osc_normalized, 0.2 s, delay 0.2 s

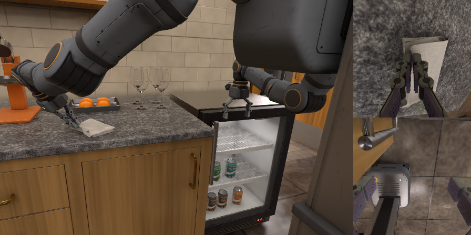R 532 -216 875, 0 0 -100, 0 -100 0, 106. L 586 461 890, 36 -43 -83, 53 -64 56, 1. Camera -249 369 1159, 89 -34 -30, -34 -94 3

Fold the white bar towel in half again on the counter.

[0.002, 0.001, -0.001, 0.000, 0.000, 0.000, -1.00, 0.009, -0.006, 0.040, -0.088, -0.068, 0.000, 0.99]
